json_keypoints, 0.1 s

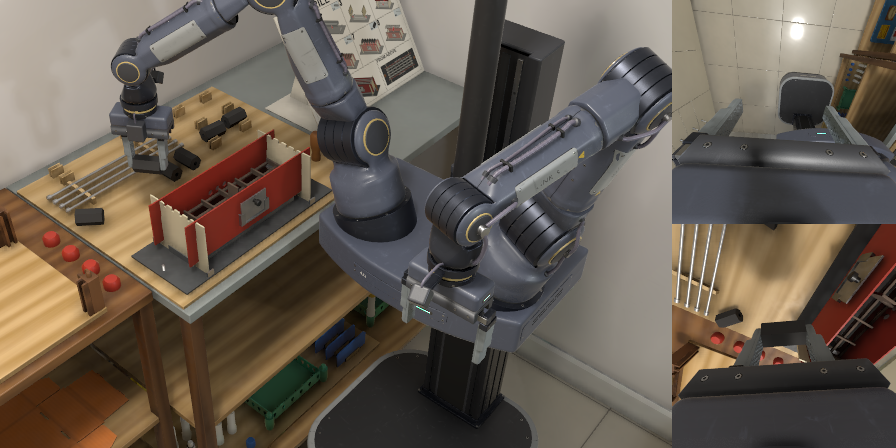R 299 -532 169, 0 -1 -100, -54 84 -1, 54. L 386 222 276, 0 0 -100, 0 -100 0, 110. Base. Camera 1134 625 1178, -59 -48 -64, -64 77 2
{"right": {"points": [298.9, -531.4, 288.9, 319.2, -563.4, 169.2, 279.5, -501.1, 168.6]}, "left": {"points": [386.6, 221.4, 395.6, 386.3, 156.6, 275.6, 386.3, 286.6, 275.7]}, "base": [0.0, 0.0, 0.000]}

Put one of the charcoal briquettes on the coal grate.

{"right": {"points": [288.2, -488.4, 302.3, 300.0, -518.1, 182.2, 276.5, -458.4, 182.3]}, "left": {"points": [386.5, 221.4, 395.7, 386.2, 156.6, 275.6, 386.2, 286.6, 275.8]}}
